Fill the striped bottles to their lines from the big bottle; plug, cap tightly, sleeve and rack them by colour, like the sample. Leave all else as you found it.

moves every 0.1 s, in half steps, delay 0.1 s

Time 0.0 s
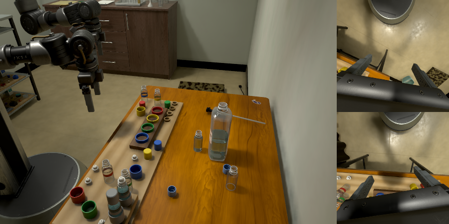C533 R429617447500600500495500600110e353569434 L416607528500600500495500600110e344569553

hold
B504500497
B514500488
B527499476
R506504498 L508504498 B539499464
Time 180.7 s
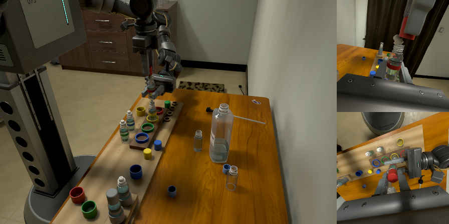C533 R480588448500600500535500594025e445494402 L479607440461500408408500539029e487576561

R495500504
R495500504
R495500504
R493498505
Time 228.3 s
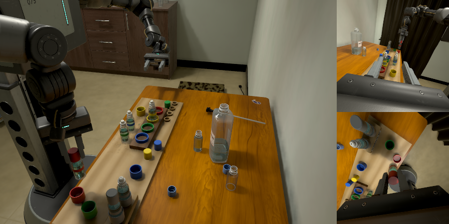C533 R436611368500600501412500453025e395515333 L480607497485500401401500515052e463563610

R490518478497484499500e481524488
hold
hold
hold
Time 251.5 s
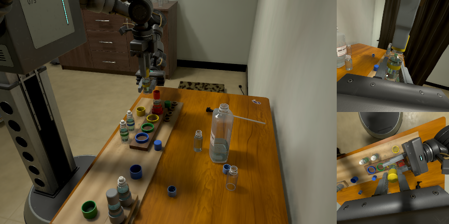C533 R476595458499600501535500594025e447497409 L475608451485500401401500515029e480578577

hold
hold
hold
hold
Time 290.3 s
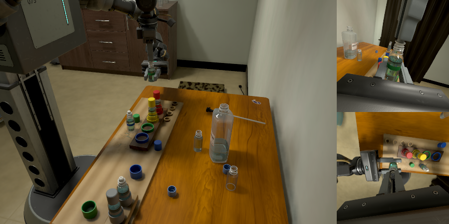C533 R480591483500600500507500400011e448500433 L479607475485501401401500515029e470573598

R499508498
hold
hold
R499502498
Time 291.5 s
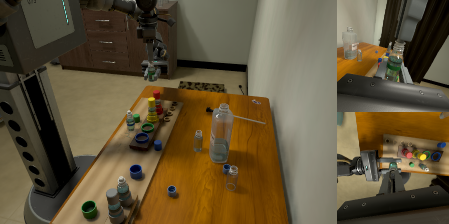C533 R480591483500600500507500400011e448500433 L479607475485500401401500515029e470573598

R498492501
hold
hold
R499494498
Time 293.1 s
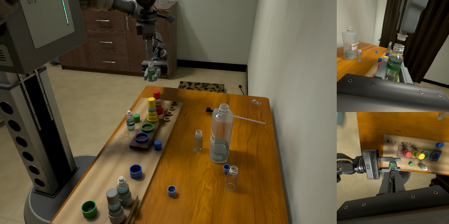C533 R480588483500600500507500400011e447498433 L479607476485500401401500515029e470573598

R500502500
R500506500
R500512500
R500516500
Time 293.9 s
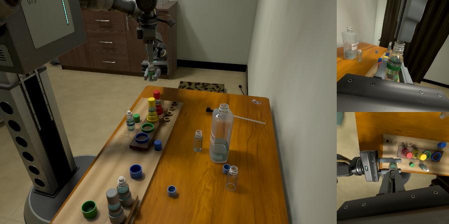C533 R480592483500600500507500400011e448500433 L479607476485500401401500515029e470573598

hold
hold
hold
R500504500
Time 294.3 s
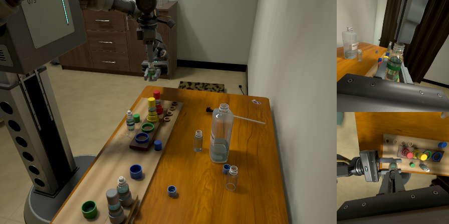C533 R480592483500600500507500400011e448501433 L479607476485500401401500515029e470574598

hold
hold
hold
R500508500
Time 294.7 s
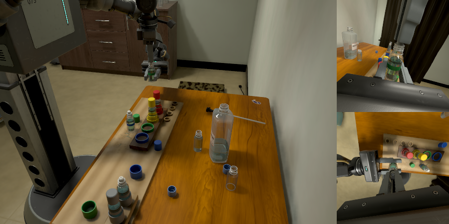C533 R480592483500600500507500400011e448501433 L479608476485500401401500515029e470574598

R500512500
R500516500
R497516499
R497516499
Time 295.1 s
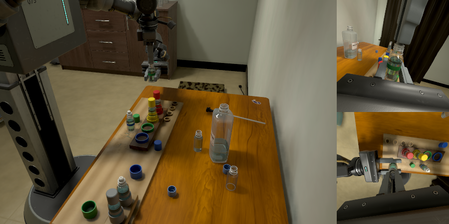C533 R480593483500600500507500400011e448502433 L479608476486500401401499514029e470574598

hold
R500512500500498500500
hold
hold
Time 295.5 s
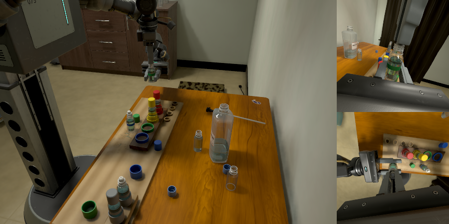C533 R480594483500600500508500400011e448502433 L479608476486500401401499514029e470574598

R497506499
R497498499
R498494501
R498492501
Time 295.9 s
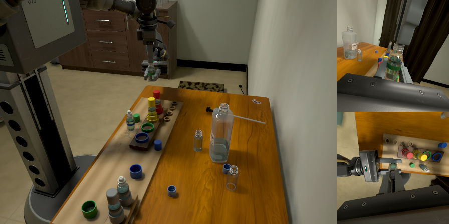C533 R480593483500600500508500400011e448501433 L479607476485500401401500515029e470574598

hold
hold
hold
R500498500
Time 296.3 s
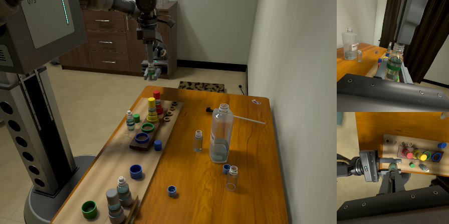C533 R480592483500600500508500400011e448501433 L479607476485500401401500515029e470573598

hold
hold
R500488500
R500476500
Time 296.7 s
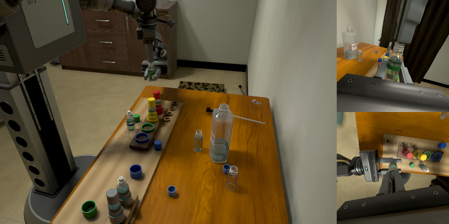C533 R480592483500600500508500400011e448501433 L479607476485500401401500515029e470573598

R500468500
R499468498e488474502
R499478498
hold
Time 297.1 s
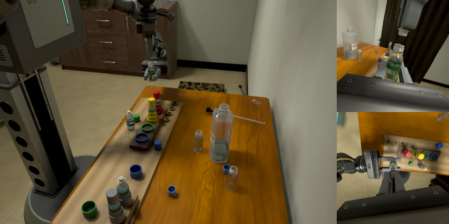C533 R480586483500600500508500400011e446497433 L479607476485500401401500515029e470573598

R500510500
R500522500 L500500500
R500530500
R500528500
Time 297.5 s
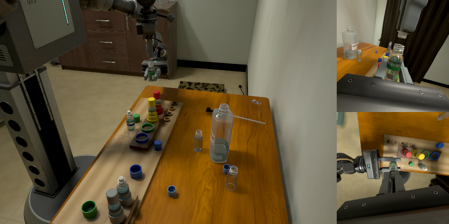C533 R480588483500600500508500400011e446497433 L479607476485500401401500515029e470573598

R500524500
R498518501
R498514501
R500510500
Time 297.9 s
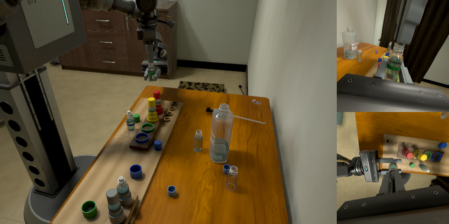C533 R480593483500600500508500400011e448500434 L479607476485500401401500515029e470573598

R500506500
hold
hold
R499502498
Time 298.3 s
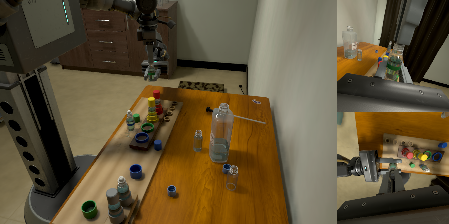C533 R480593483500600500508500400011e448501434 L479608476485500401401500515029e470574598

R500498500
R500496500
R500494500
hold
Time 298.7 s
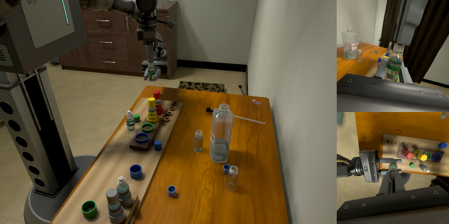C533 R480593483500600500508500400011e448500434 L479607476485500401401500515029e470573598

hold
hold
hold
hold
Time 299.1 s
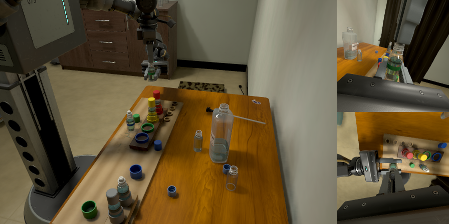C533 R480592483500600500508500400011e448500434 L479607476485500401401500515029e470573598

hold
hold
hold
R500506500
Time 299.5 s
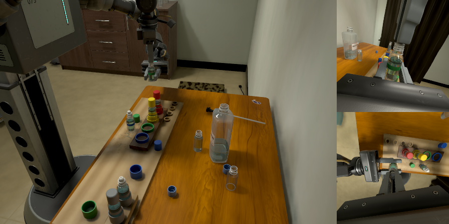C533 R480592483500600500508500400011e448500434 L479607476485500401401500515029e470573598

R500512500
R498518501
R499520498
R499522498
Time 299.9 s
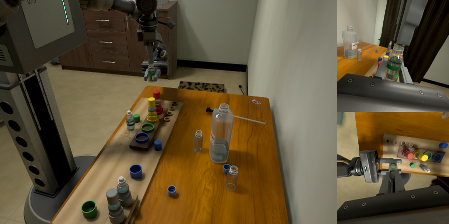C533 R480594484500600500508500400011e448501434 L479608476486500401401499514029e470574598

R499524498
R497526499
R497528499
R497528499
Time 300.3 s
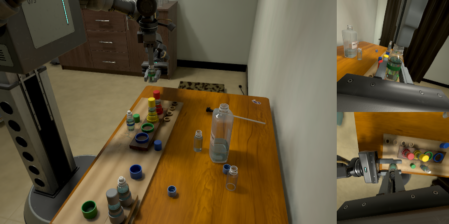C533 R480595483500600500507500400011e449502433 L479609476486501401401499514029e470574598

R497526499
hold
R497520499
hold
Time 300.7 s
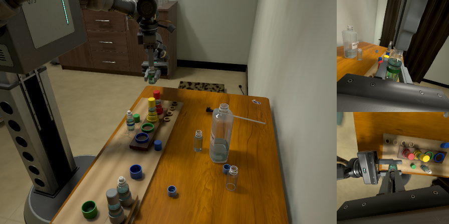C533 R480596483500600500507500400011e449503434 L479609476486500401401499514028e470574598

hold
R498512501
R498504501
R498498501
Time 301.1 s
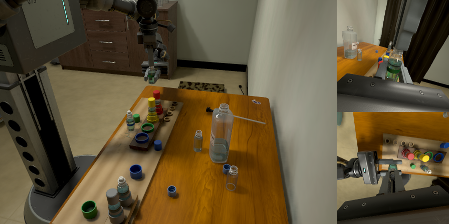C533 R480596483500600500507500400011e449503434 L479608476486500401401499514028e470574598

R498498501
R498498501
R498498501
hold
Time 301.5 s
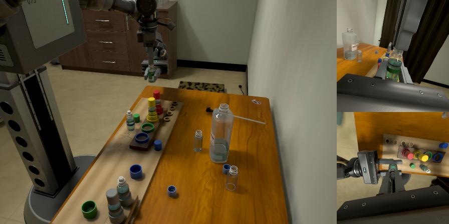C533 R480595483500600500508500400011e449502434 L479607476485499401401500515028e470573598

hold
R500500500
hold
hold
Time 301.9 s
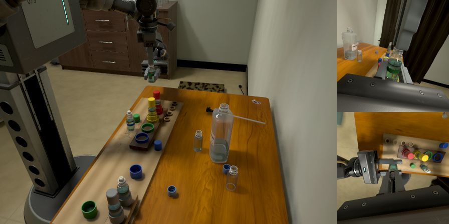C533 R480595483500600500508500400011e449502434 L479607476485500401401500515028e470573598

hold
hold
R499496498
R499494498
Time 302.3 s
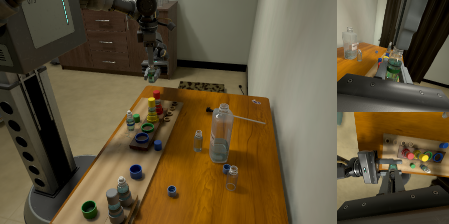C533 R480595483500600500508500400011e449502434 L479607476485500401401500515028e470573598

hold
hold
hold
hold
